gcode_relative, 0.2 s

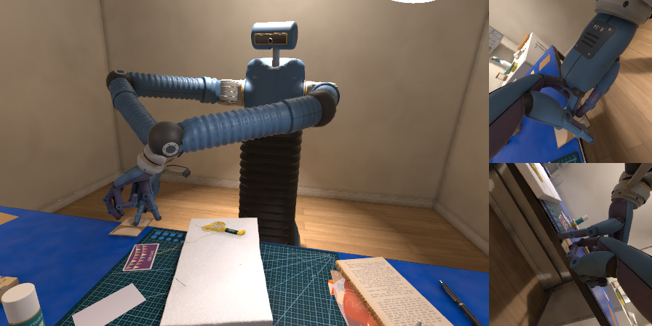R 831 -308 735, 43 -15 -89, 88 26 39, 0, tips 35 90 107, 30 119 142, 5 31 67, -9 29 61. L 869 -286 765, 0 1 -100, -12 99 1, 90, tips 15 11 144, 23 -94 142, 6 -93 142, -9 -31 71. Camera 1411 101 1103, -94 -17 -29, -19 98 3

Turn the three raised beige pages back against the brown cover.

T2 G91 G1 X0.3 Y-0.7 Z-6.1 A0.1 B0.1 C0.4 S89.7
